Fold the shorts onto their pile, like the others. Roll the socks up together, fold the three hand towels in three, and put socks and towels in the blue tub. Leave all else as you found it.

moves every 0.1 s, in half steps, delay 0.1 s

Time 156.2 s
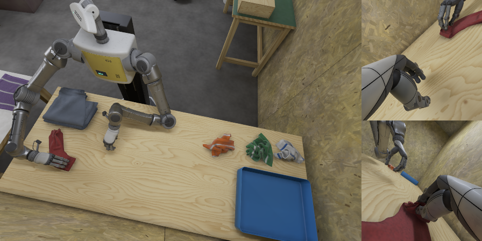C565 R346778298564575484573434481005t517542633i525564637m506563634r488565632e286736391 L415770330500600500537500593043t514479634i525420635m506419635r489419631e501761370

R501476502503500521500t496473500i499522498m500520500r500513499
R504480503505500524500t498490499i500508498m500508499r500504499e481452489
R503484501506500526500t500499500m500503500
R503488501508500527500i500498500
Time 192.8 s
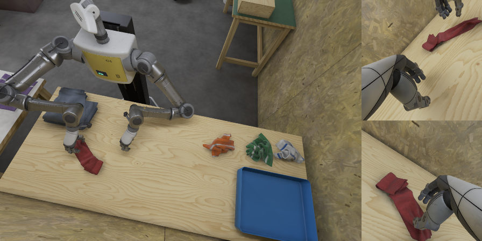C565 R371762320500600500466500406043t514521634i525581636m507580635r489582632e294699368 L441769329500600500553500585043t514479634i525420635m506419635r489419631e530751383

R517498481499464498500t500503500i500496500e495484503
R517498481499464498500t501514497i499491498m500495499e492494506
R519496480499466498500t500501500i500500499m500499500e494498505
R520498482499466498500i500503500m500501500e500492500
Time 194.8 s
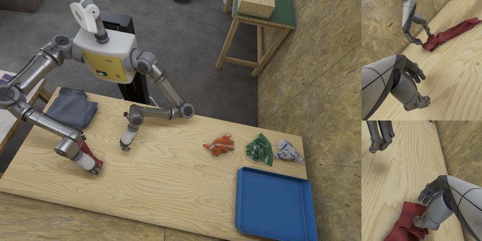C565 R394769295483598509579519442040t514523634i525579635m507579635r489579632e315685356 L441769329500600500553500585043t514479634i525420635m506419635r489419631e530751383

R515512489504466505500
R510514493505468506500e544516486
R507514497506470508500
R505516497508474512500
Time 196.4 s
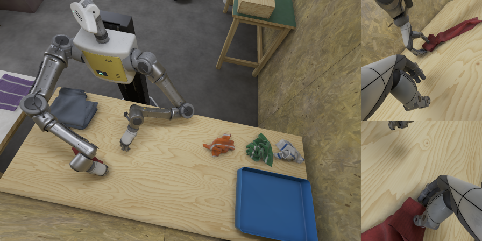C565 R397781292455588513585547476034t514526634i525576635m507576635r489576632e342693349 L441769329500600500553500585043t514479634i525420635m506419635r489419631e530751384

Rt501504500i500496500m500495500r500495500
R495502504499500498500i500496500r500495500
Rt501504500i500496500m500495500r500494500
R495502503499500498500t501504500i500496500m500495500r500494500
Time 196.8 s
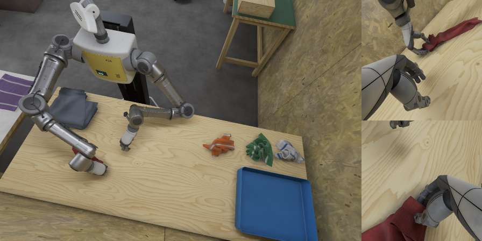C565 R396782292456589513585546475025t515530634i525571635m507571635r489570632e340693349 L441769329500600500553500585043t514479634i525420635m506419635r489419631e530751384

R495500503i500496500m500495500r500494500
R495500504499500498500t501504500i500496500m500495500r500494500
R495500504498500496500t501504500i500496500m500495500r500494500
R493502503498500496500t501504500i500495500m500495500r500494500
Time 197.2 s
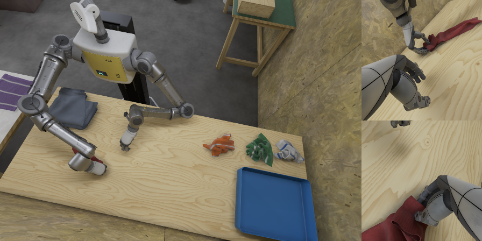C565 R395782292457589513586545475015t516534634i525567635m507564635r489562632e339693349 L441769329500600500553500585043t514479634i525420635m506419635r489419631e530751384

R493500503498500496500t501504500i500495500m500495500r500494500
R495500504498500496500t501504500i500495500m500495500r500494500
R497500504500500496500t501505500i500495500m500495500r500494500
R497500504500500496500t501506500i500495500m500494500
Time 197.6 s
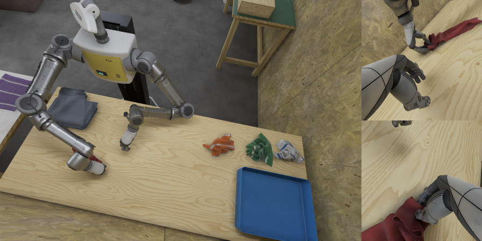C565 R395783292459591512587543475007t516537635i525561636m507559636r489555632e337694350 L441769329500600500553500585043t514479634i525420635m506419635r489419631e530751384

R496500502498500496500t501507500i500494500m500494500
R496498502498500496500t501503499i500493499m500493499
R497498504497500495500i500492498e494498501
R495498504497500495500t502516495i498492497m499494497
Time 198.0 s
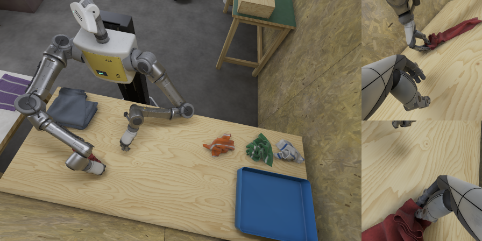C565 R395783292462592511588540475005t516535636i525557636m507555637r489552632e335694350 L441769329500600500553500585043t514479634i525420635m506419635r489419631e530751384

R495496503498500492500t504535487i496486493m499491494
R497494504498500490500t507549476i494478488m498487491
R497492504496500486500t508552472i494475486m498484490
R497488504495500485500t507550472
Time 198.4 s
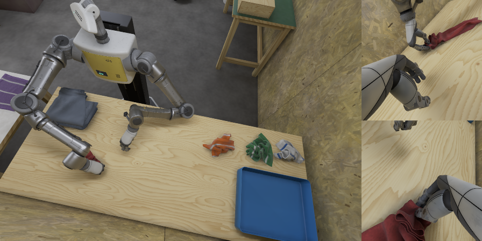C565 R394782292469595509591532474002t516538635i525556636m510557637r489552632e330693351 L441769329500600500553500585043t514479634i525420635m506419635r489419631e530751383

R497486504496500482500t507549472m495483491r500499499
R498484501496500482500t507549472m496482490
R498490501497500488500t507549472
Rt507549472
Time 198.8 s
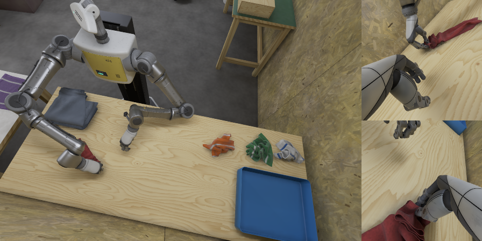C565 R394780292479598506594522473001t517539635i526556636m507558637r489552631e324694353 L441769329500600500553500585043t514479634i525420635m506419635r489419631e530751383

Rt507549473
Rt507548473
Rt507548473
Rt507548473i493473486
Rt507548473
Rt507548473
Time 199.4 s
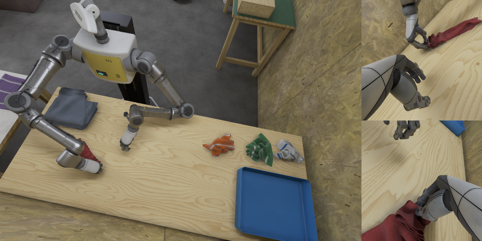C565 R395780292480598506594521473001t517540635i526557636m506558637r489552631e323695353 L441769329500600500553500585043t514479634i525420635m506419635r489419631e530751383

Rt507548473 B500501500
Rt507548473 B499506500
Rt507548473 B497516500
Rt507548473 B494527500
Rt507548473 B492538499
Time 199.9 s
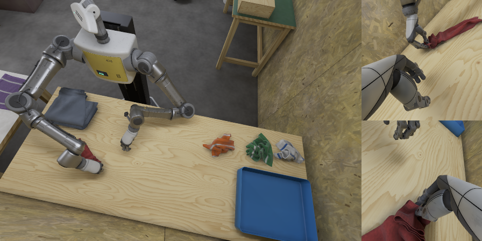C565 R398780292480598506594521473001t517540635i526557636m506558637r489551631e329695353 L444769330501600500553500585043t514479634i525420635m506419635r489419631e536751384

Rt507548473 B490546499
Rt507548473 B488554499
Rt507548473 B487560499
Rt507548473 B486564499
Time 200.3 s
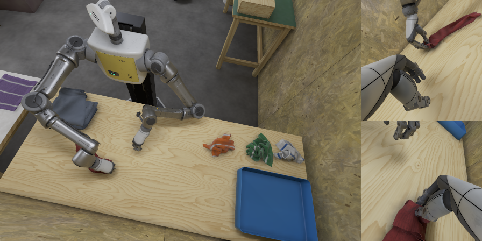C565 R419780293480598506594521473001t517540635i526557636m506558637r489551631e352695354 L465769330500600500553500585043t514479634i525420635m506419635r489419631e559751384

Rt507548473 B486566500
Rt507548473 B486566500
Rt507548473 B486565499
Rt507548473 B487562499
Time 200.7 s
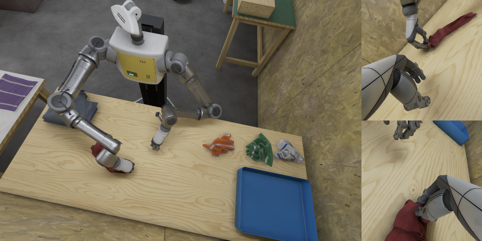C565 R445780294480598506594521473001t517540635i526557636m506558637r489551631e373695355 L491769331500600500553500585043t514479634i525420635m506419635r489419631e580751385

Rt507548473 B488557499
Rt507548473 B489550499
Rt507548473 B491541499
Rt507548473 B493532500
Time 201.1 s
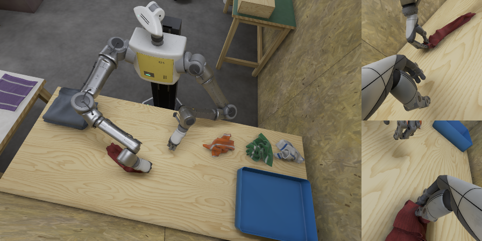C565 R469780295479598506594522472001t517540635i526557636m506558637r489551631e398695356 L516769332500600500553500584043t514479634i525420635m506419635r489419631e605751385

Rt507548473 B496522500
Rt507548473 B498510500
Rt507548473
Rt507548473
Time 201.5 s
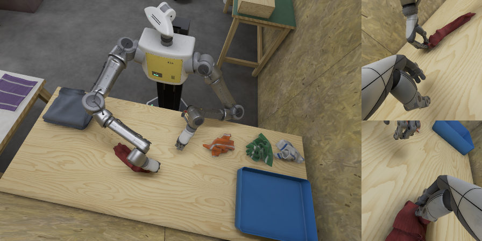C565 R479780295479598506594522472001t517540635i526557636m506558637r489551631e408695357 L526769332500600500554500584043t514479634i525420635m506419635r489419631e615751385

Rt507548473
Rt507548473
Rt507548473
Rt507548473
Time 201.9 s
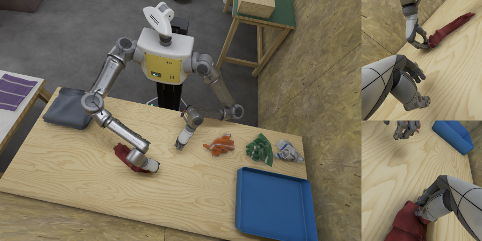C565 R479780296480598506594521472001t517540635i526557636m506558637r489551631e408695357 L525769332500600500554500584043t514479634i525420635m506419635r489419631e615751386

R497498504t507548473
Rt507548473
Rt507548473
Rt507548473
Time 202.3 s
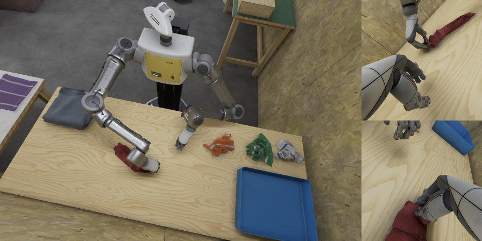C565 R479780296480598506594521472001t517540635i526557636m506558637r489551631e408695357 L525769332500600500554500584043t514479634i525420635m506419635r489419631e615751386

Rt507548473
Rt507548473
Rt507548473
Rt507548473
R497496504499500498500t507548473
R497492504497500495500t507548473
R493486503497500488500t507548473
R489478505493502481500t507548473
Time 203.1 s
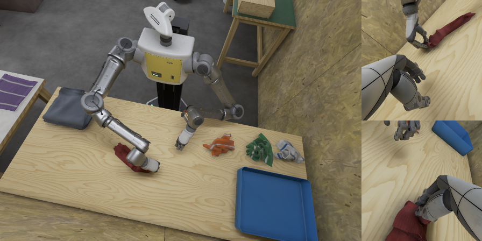C565 R479779296481598505594519472001t517540635i526557636m506558637r489551631e407695357 L525769332500600500554500584043t514479634i525420635m506419635r489419631e615751386

R486474507493502477500t507548473
R481474507493502475500t507548473
R479476508492502473500t507548473
R480478509492502473500t507548473
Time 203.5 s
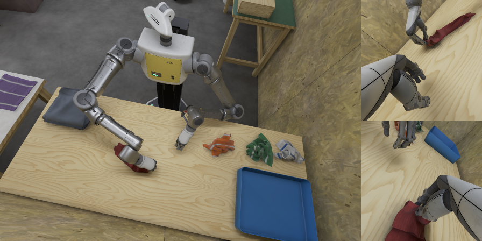C565 R476774296499600500596501470001t517540635i526557636m506558637r489551631e393697363 L525769332500600500554500584043t514479634i525420635m506419635r489419631e615751386

R479478508492502473500t507547473
R477480508493502475500t507547473
R478484510493502475500t507547473e458532533
R476486509492502473500t507547473e459532535
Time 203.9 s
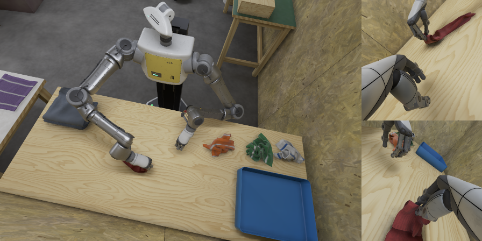C565 R473770297516599494594483470001t517541635i526557636m506558637r489551631e385701368 L525769332500600500554500584043t514479634i525420635m506419635r489419631e615751386

R474486510490504474500t507547473e459540539
R472486511491504476500t507547473e462548542
R470486512493504475500t507547472e467552542
R468488513492504473500t507547472e470556545
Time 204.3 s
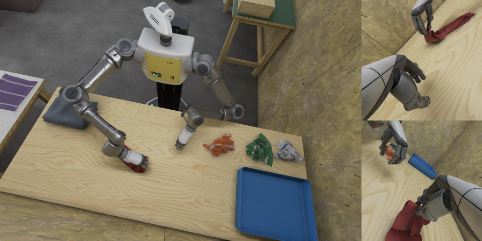C565 R469767298534593487588464469001t517541635i526558636m506558638r489551631e375708377 L525769332500600500554500584043t514479634i525420635m506419635r489419631e615751386

R470490512492504473500t507547473e476562547
R472492511491504476500t507546473
R475496512491504476500t507546473
R471498514490504474500t507546473
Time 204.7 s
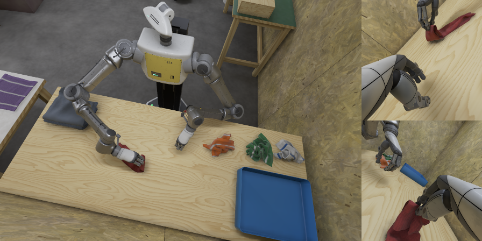C565 R463764300550584480579446470000t517541635i526558637m506558638r489551631e369720387 L525769332500600500554500584043t514479634i525420635m506419635r489419631e615751386

R467502515490506474500t507546473
R467506515491506476500t507546473
R470510516490506478500t507546473
R480510514491506482500t507546473
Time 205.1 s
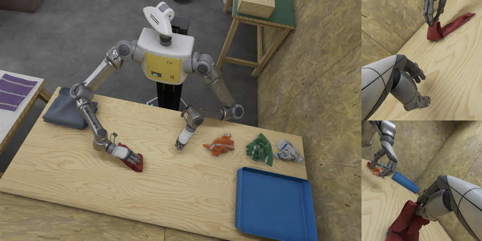C565 R457764302563572472566431471000t517542635i526558637m506558638r489551631e368734398 L525769333500600500554500584043t514479634i525420635m506419635r489419631e615751386

R487508510495506485500t507546473
R494504505t507546473
R499502503t507546473
Rt507546473
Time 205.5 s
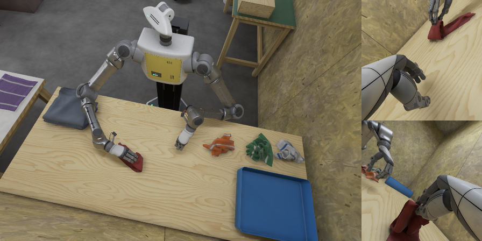C565 R454766304569564467558423472000t517542635i526558637m506558638r489551631e369744405 L525769333500600500554500584043t514479634i525420635m506419635r489419631e615751386

Rt507546473
Rt507546473
Rt507546473
R501498502t507546473
Rt507546473
Rt507546473
Rt507546473
Rt507546473
Rt507546473
R499500503t507546473
R495502504498502501500t507546473
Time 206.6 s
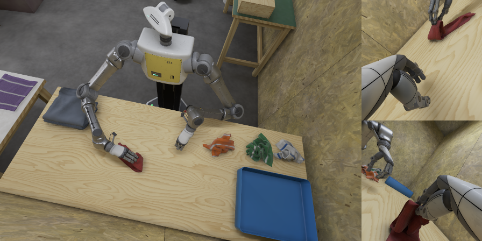C565 R454766304569564467558423472000t517542635i526558637m506558638r489551631e369744405 L525769332500600500554500584043t514479634i525420635m506419635r489419631e615751386

R489506510498504501500t507546473
R484510512500506500500t507546473e492502515
R482512513499506498500t507546473e492504517
R481514511499506498500t507546473e495508518
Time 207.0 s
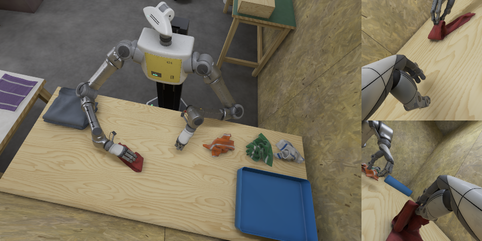C565 R451768305568564464557423470000t517542635i526558637m506558638r489551631e368744407 L525769333500600500554500584043t514479634i525420635m506419635r489419631e615751386

R482516513500506500500t507546473e495510518
R484516512501506502500t507546473
R485516511501506502500t507546473
R485518511502504504500t507546473
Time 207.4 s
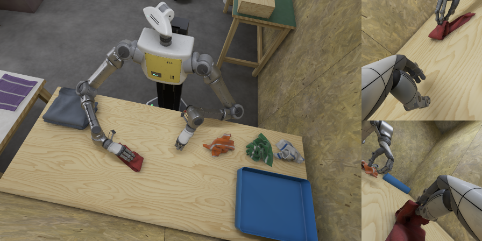C565 R447772307566565461556424468000t517542635i526558637m506558638r489551631e366745411 L525769332500600500554500584043t514479634i525420635m506419635r489419631e615751386

R489516510502504504500t507546473
R493512508t507546473
R495508504501502502500t507546473
R499502503t507546473
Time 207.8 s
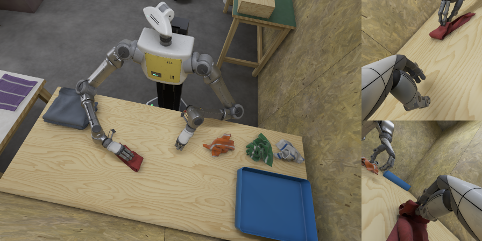C565 R445775309564566460557425465000t517542635i526558637m506558638r489551631e365746414 L525769332500600500554500584043t514479634i525420635m506419635r489419631e615751386

Rt507546473
Rt507546473
Rt507546473
Rt507546473
Rt507546473
Rt507546473
R503498501t507546473
R504500498t507546473
R507502497500498500500t507546473
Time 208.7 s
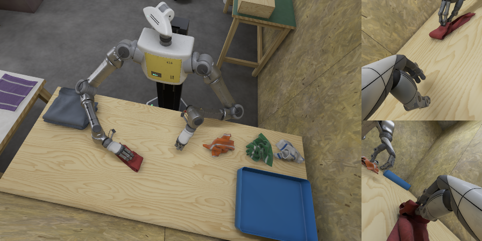C565 R445775309563567460557425465000t517542635i526558637m506558638r489551631e365746414 L525769332500600500554500584043t514479634i525420635m506419635r489419631e615751386

R511502495t507546473
R513502494500498500500t507546473
R514502493501496502500t507546473
R513502494t507546473
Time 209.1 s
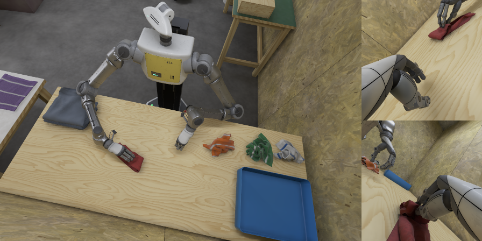C565 R447776308564567461557425466000t517542635i526558637m506558638r489551631e366746412 L525769332500600500554500584043t514479634i525420635m506419635r489419631e615751386

R509500496500498500500t507546473
R504500500t507546473
R503498501t507546473
Rt507546473
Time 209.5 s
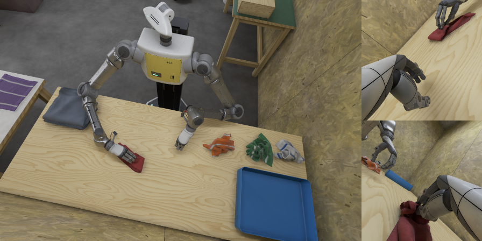C565 R449777306564567463558426467000t517542635i526558637m506558638r489551631e368747410 L525769333500600500554500584043t514479634i525420635m506419635r489419631e615751386

Rt507546473
Rt507546473
R501500502501500502500t506545474
R499500503506500508500t503530485i496485492m501492494r499509502
R497500504509500514500t498497499i499511500m501513498r499524502
R497498504511500519500t496474500i500524500m501526498r500536501
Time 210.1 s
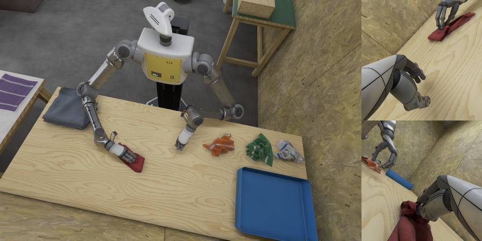C565 R449777306563569464560428465000t517542635i526558637m506559638r489553632e367745409 L525769332500600500554500584043t514479634i525420635m506419635r489419631e615751386

R498496505513500523500t495467500i500527499m499524499r501525499e471418463
R495494504514500524500t495471499i499523498m499520499r501512498
R495494504515500528500t498489499i499510499m500509499r500505498
R498494505516500530500m500504500e490374441
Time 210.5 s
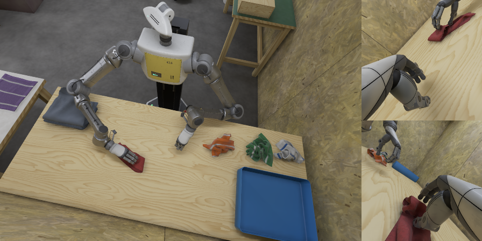C565 R448778307551581471570441459055t513515634i525586636m506585636r489585632e361729403 L525769332500600500554500584043t514479634i525420635m506419635r489419631e615751386

R497492504517500532500r500503500
R495492504520500533500t500501500
R496492506520500533500
R496492506520500533500
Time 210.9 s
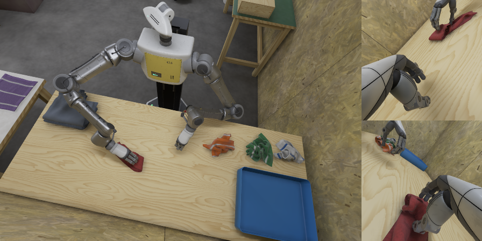C565 R446777308532593482581464453061t512512634i525589636m506589636r489589631e361701390 L525769332500600500553500584043t514479634i525420635m506419635r489419631e615751386

R497492504519500531500
R499490503516500530500e548432456
R500488504516500530500
R502484504515500526500
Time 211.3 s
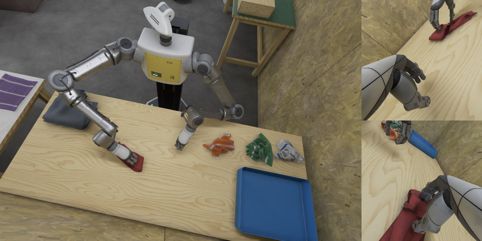C565 R444776309510599495586489450060t512513634i525589636m506589636r489589631e370681379 L525769332500600500554500584043t514479634i525420635m506419635r489419631e615751386

R502484504513500523500
R503486501511500519500
R504488500510498517500
R508488498509498515500
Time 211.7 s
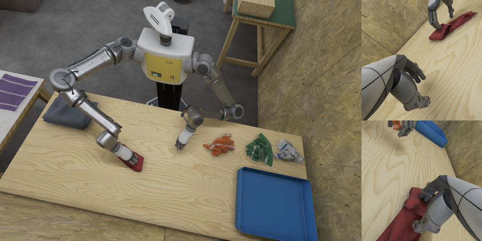C565 R444773309493600505586509450060t512513634i525589636m506589636r489589631e377673374 L525769332500600500554500584043t514479634i525420635m506419635r489419631e615751386

R512488497507500514500
R515486495506500513500
R517486494505500511500
R520488491504500509500
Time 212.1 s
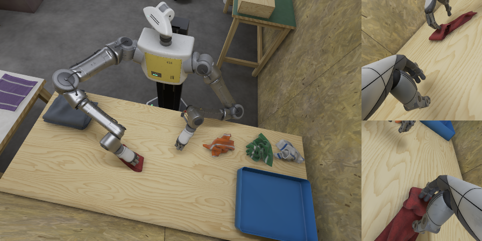C565 R446771308482598511585521451060t512513634i525589636m506589636r489589631e383670370 L525769332500600500554500584043t514479634i525420635m506419635r489419631e615751386

R521492488503500507500e536496479
R514494493
hold
hold
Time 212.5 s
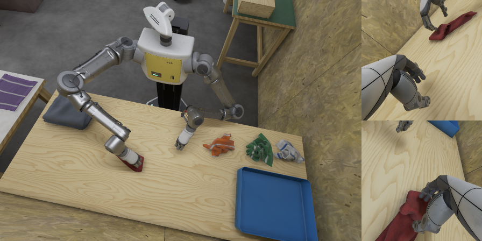C565 R450769306477596513584526452060t512513634i525589636m506589636r489589631e389669367 L525769332500600500554500584043t514479634i525420635m506419635r489419631e615751386

hold
hold
hold
R509500500501496502500t501504501i500497500m500496500r500496500
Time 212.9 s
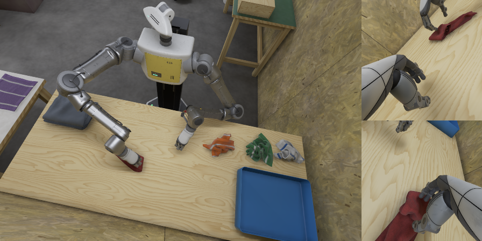C565 R449769306477597513584526452060t512513634i525589636m506589636r489589631e389668367 L525769332500600500554500584043t514479634i525420635m506419635r489419631e615751386

R520502495502492504500t501505501i500495500m500495500r500495500
R533504491503486505500t501505500i500495500m500495500r500495500
R541506488504482509500t500504500i500498500m500498500
R543506489503480512500t501517497i500491499m500495499
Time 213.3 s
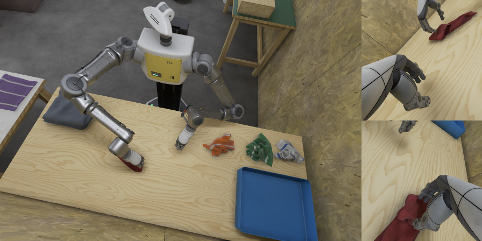C565 R454770304473596513586530459050t513518634i525584636m506584636r489584631e393670364 L525769332500600500553500584043t514479634i525420635m506419635r489419631e615751386

R541508489503478512500t500501500i500499500m500499500
R534510493503476512500
R522514496503476512500i500503500e552520478
R511526499504484514500
